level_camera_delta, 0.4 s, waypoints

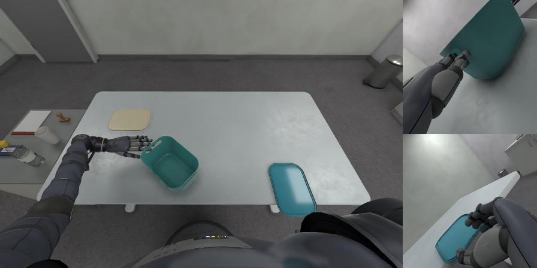R 371 661 46, -36 8 93, 91 -18 37, 42, tips 15 20 125, 21 75 125, 4 79 126, -13 80 122, -27 78 110. L -297 665 355, 48 87 13, -87 49 -2, 30, tips 56 -104 74, 27 -143 97, 5 -153 102, -18 -145 97, -39 -122 87. Camera 1447, 0 82 58, 100 0 0

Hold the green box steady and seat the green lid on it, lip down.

R500509498497505553487t500504500i500493500m500491500r500488500l500491500 L500502499500500501497t500500500i502503504m500500500r500500500l499498497
